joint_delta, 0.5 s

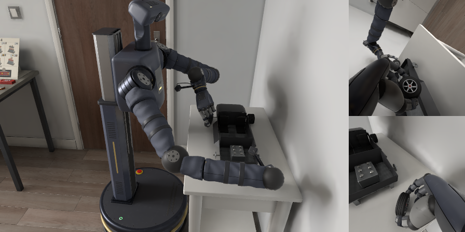R joints 46 43 -31 55 101 -88 -36, 557 -320 36, -40 43 -81, 73 69 0, 35, tips 15 12 124, 14 78 125, 6 45 63, -10 42 56, -22 42 51. L joints 64 20 -75 134 43 -81 11, 358 -67 135, 40 2 -92, -7 100 -1, 33, tips 15 -14 124, 15 -78 125, 6 -45 62, -10 -42 56, -22 -42 51. Torso joints 569. Base. Camera 365 -1153 758, -13 86 -49, 99 15 0

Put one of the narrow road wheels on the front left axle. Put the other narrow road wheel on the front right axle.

R441555502672434605535506t500496500i500506500m500498507r500498503l500499503 L482277316363177447534484t501478497i502523495m500500500r500500500l500500500 T501 B500500500
